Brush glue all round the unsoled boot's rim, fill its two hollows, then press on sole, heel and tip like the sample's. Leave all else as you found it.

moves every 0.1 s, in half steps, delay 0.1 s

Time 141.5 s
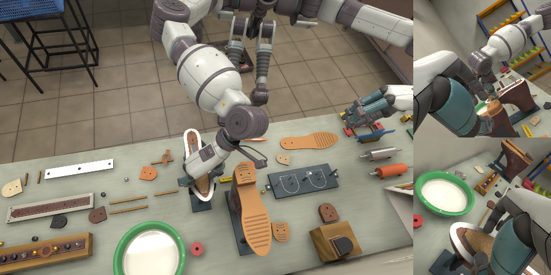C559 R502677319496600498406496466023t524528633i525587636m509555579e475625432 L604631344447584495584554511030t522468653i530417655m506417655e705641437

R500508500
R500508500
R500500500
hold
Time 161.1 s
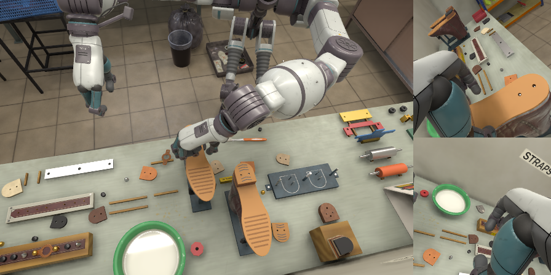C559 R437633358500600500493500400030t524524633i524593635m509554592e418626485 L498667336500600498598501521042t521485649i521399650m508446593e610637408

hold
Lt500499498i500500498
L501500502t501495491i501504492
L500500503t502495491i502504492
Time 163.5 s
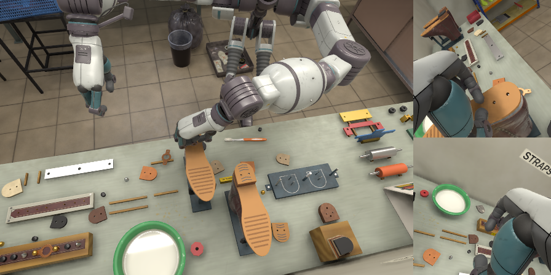C559 R437633358500600500493500400030t524524633i524593635m509554592e418626485 L497671347500600500598500521003t524461634i527430636m508446593e617640407

L500508500t500495500i500503500
L501510502t500495500
L501512502t500495500
L500514500t500495499
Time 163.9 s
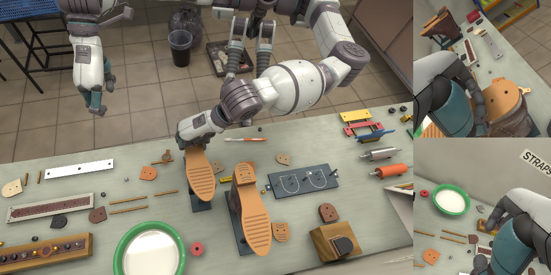C559 R437633358500600500493500400030t524524633i524593635m509554592e418626485 L497674347500600500598500521000t524455634i528435636m509446593e618641407

L500518500t500499499
L500522500502500499500t500497498i500503499m500500499
L500528500t501494496i501507497m500501496
L500532500t502491495i502509496
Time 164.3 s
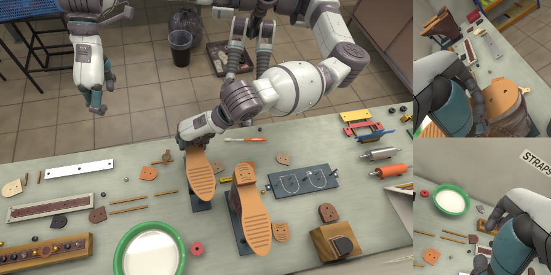C559 R437633358500600500493500400030t524524633i524593635m509554592e418626485 L497674348499600500598501521000t524452633i528435634m509446593e618642407

L500534500m500500496
L501534502t501492497m500500496
L501536502m500500496
L500536500m500500496
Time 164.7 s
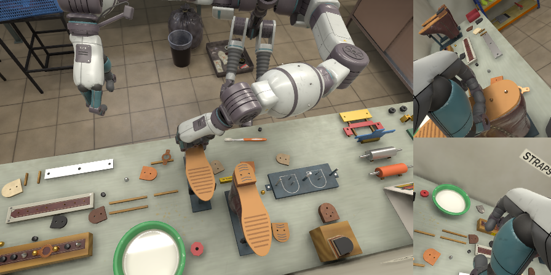C559 R437633358500600500493500400030t524524633i524593635m509554592e418626485 L497676348499600501598501522000t525451631i530437633m509446588e618643406

L500536500m500500496
L500536500m500500496
L500536500m500500496
L500538500m500499497
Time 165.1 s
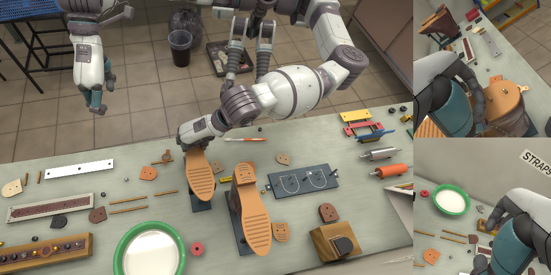C559 R437633358500600500493500400030t524524633i524593635m509554592e418626485 L497679348499600501598501522000t524451631i530437632m509446582e619645406

L500536500
L499538498m500498499
L499538498
L499538498
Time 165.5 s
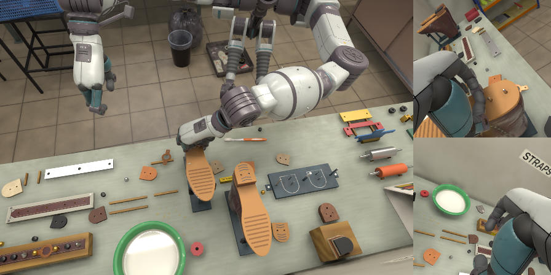C559 R437633358500600500493500400030t524524633i524593635m509554592e418626485 L497680348499600501598501522000t524451631i530437632m509445579e619646406

L499538498
hold
L500538497
hold
